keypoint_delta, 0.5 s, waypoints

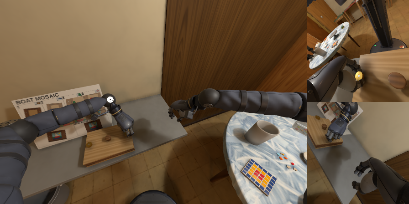R 121 443 351, 0 100 0, -72 0 70, 21, tips 15 29 124, 24 64 125, 6 64 125, -10 40 66, -22 39 60. L -159 551 324, 0 100 1, -80 0 60, 21, tips 17 -28 124, 24 -63 125, 7 -64 125, -10 -42 56, -22 -42 51. Base. Camera 617, 0 68 73, 100 0 0

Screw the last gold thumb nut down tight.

R501500501502501496495501502t500500500i500500500m500501500r500500499l500500500 L501500502531500501469500498t496488496i499505498m499507498r499499500l500500500 B500500500
